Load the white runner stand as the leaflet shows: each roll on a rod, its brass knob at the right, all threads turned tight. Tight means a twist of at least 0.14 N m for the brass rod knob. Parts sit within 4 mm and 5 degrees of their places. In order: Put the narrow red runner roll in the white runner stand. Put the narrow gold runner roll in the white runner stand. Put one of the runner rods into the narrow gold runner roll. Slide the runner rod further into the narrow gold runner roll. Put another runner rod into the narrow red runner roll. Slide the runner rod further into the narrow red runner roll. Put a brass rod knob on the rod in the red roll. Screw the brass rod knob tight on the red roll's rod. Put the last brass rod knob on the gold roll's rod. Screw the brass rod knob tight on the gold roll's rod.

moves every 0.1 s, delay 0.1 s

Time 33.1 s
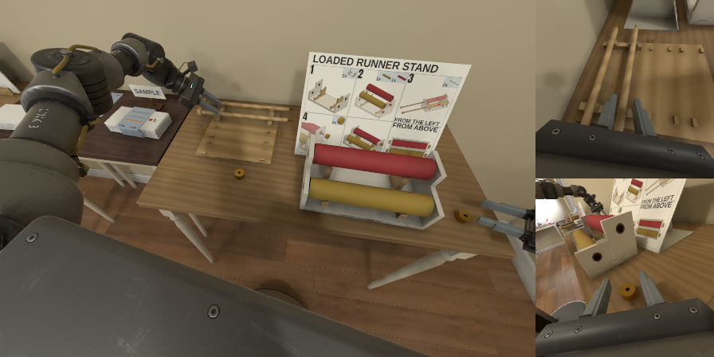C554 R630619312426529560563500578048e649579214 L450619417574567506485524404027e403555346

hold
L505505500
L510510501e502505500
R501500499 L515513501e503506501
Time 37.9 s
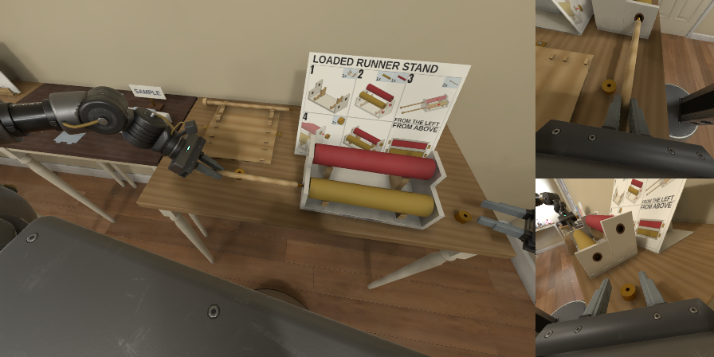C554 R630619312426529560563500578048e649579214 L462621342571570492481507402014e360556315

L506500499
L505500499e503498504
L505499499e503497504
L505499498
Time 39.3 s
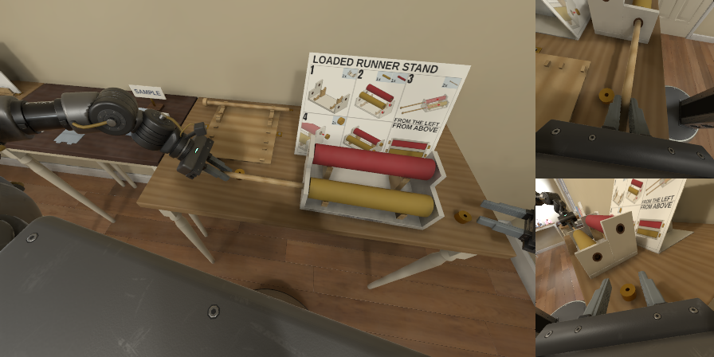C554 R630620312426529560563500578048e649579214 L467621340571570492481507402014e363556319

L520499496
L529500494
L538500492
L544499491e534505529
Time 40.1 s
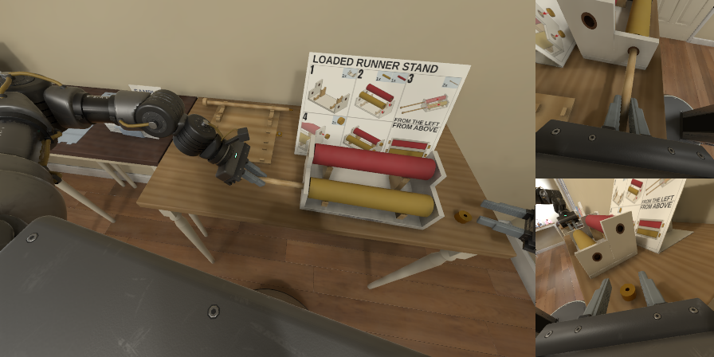C554 R630619312426529560563500578048e649579214 L495621335571570491481507402014e384560337

L540499492
L533500493
L523500495
L513499497500500500531
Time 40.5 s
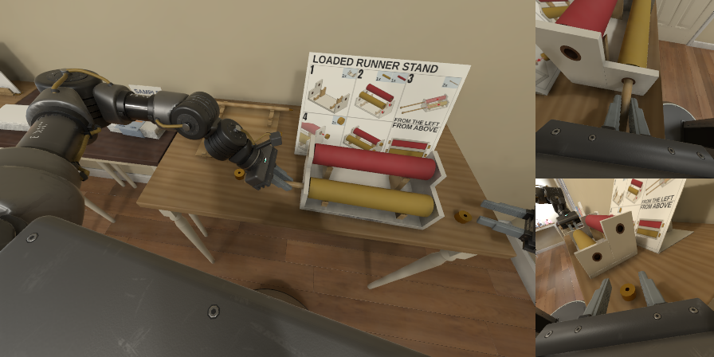C554 R630620312426529560563500578048e649579214 L512621332571569491481507402014e401562345

L505499498
hold
L500500500
L499500501
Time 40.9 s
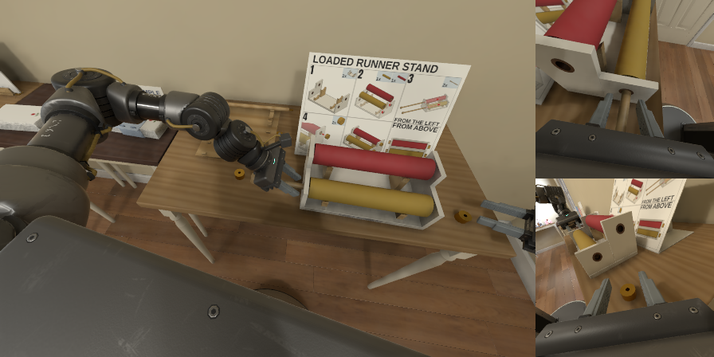C554 R630619312426529560563500578048e649579214 L516621331571570491481507402041e405563346

L492499502e491495498
L482498503500500499500
L469496505499500497500
L461496507498500493500
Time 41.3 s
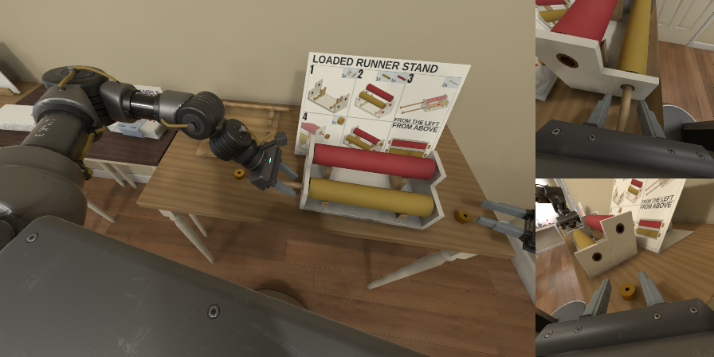C554 R630620312426529560563500578048e649579214 L512620331572569491481507402045e401562345

L461498507494501485500
L466499506492502478500
L470499506492501475500
L475500506492501476500
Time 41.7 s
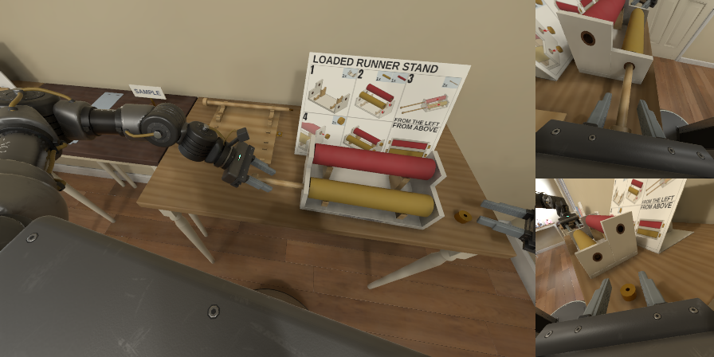C554 R630619312426529560563500578048e649579214 L497619334584553486481504402045e378567331

L481500504494501482500
L489500503496500488460
L495500502498500494460
L499500500500500498460
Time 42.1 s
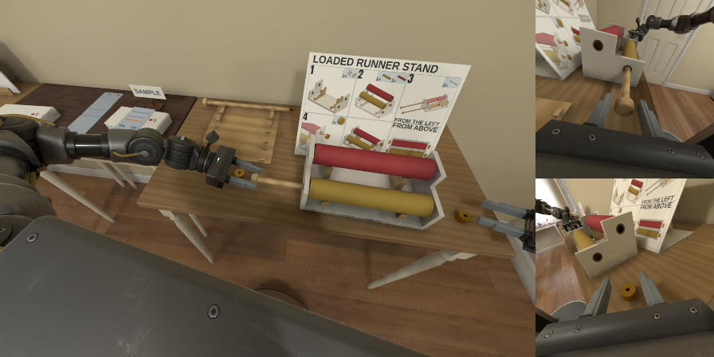C554 R630619312426529560563500578048e649579214 L488619336594527482481500402040e369573322

hold
hold
hold
L505500499
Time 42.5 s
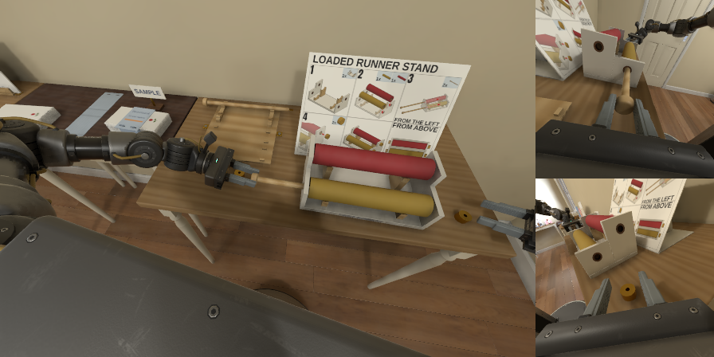C554 R630619312426529560563500578048e649579214 L488619336595526482481501402030e369573321

L511500498
L521500496e514504512
L529500494
R501500499 L535500493499500499500
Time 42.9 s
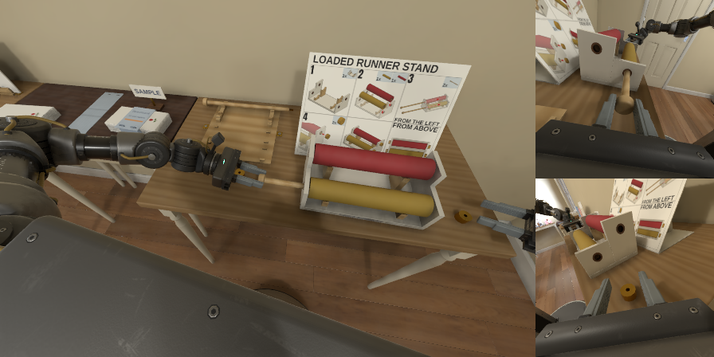C554 R630619312426529560563500578048e649579214 L494619335595526482481501402030e372574324

R500500500 L536501493
L534501493
L531501493
L523501495
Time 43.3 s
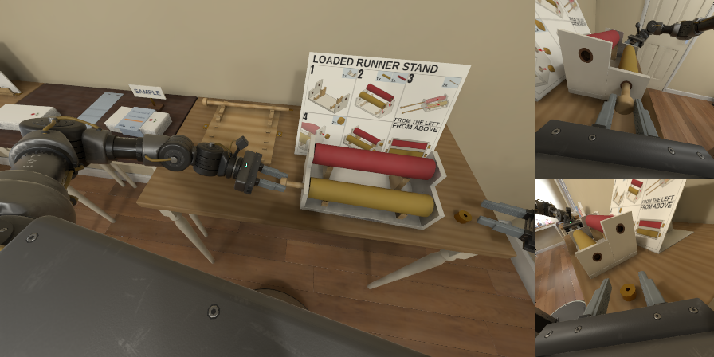C554 R630619312426529560563500578048e649579214 L509619332595525482481500402030e383580331

L515501497
L507501499500500500500
L502501499
R501500499 L500501500
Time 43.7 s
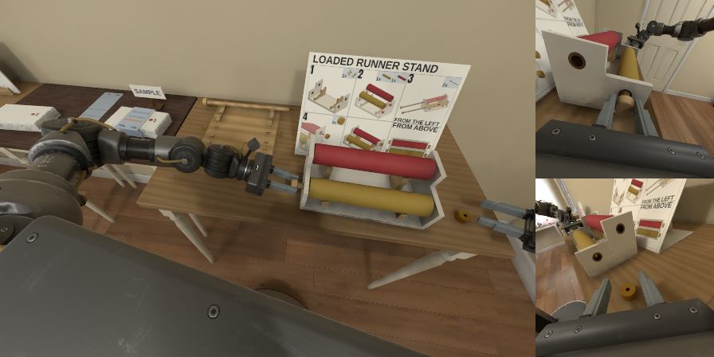C554 R630619312426529560563500578048e649579214 L515619331595524482481500402030e389583334

hold
hold
L500501500500500501500
hold
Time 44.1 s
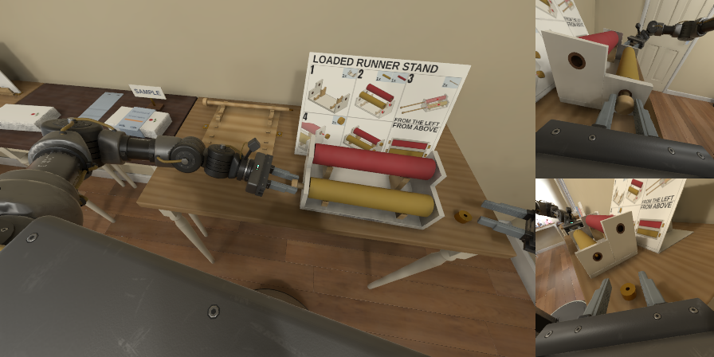C554 R630619311426529560563500578048e649579214 L515619331595524482481500402030e389583334

R499500501 L501501500500500501500
L503501499
L505501499
L505501499
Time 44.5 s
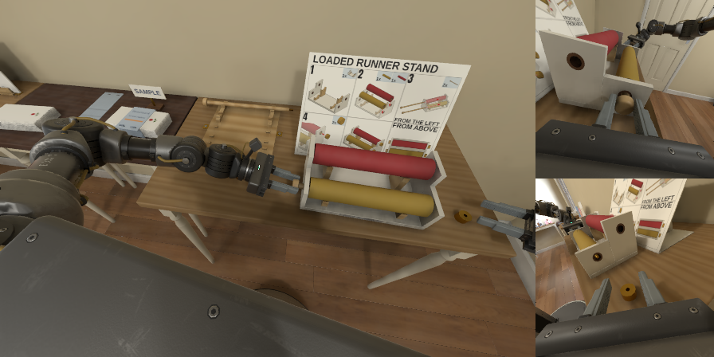C554 R630619312426529560563500578048e649579214 L516619331595525482481500402030e390583334

L505501499
L505501499
hold
hold
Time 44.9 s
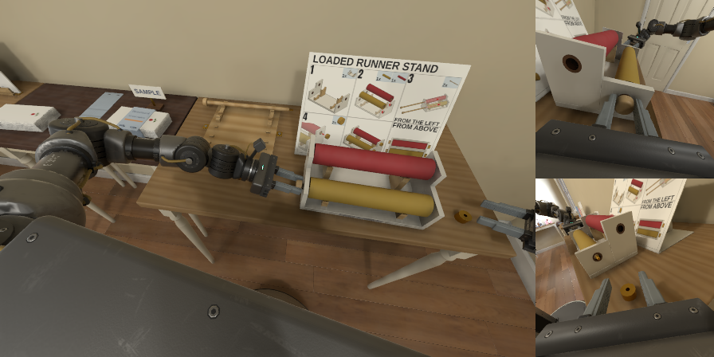C554 R630619312426529560563500578048e649579214 L519619330595525482481500402030e392583335

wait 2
L497501501
L496501501500500501500
hold
L499501500501499501500
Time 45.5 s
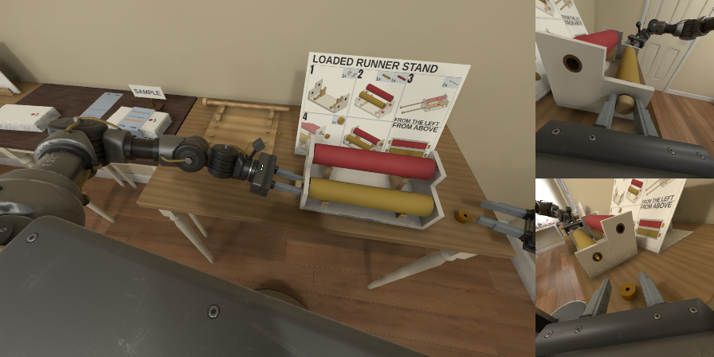C554 R630619312426529560563500578048e649579214 L518619330595526482481500402030e391583335

L501501500
L501501500500500501500
L501501500
hold
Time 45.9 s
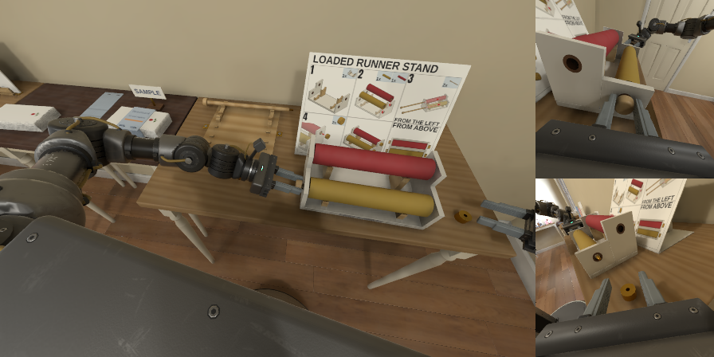C554 R630619312426529560563500578048e649579214 L518619330595526482482500402030e391583335

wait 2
L499501500
L498501500
L497501501
hold
L500501500500500501500
L502501499
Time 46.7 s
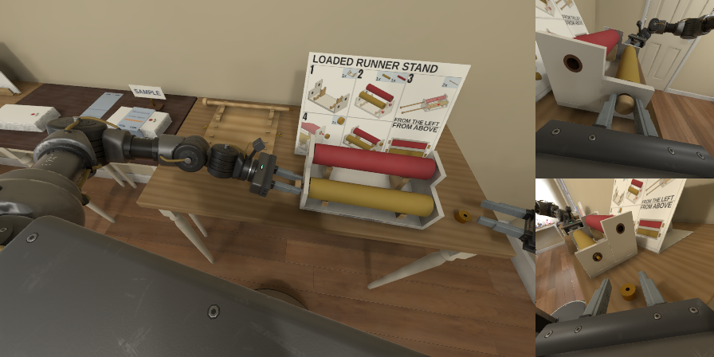C554 R630619312426529560563500578048e649579214 L518619331595526482482500402030e391583335

L503501499
hold
hold
hold
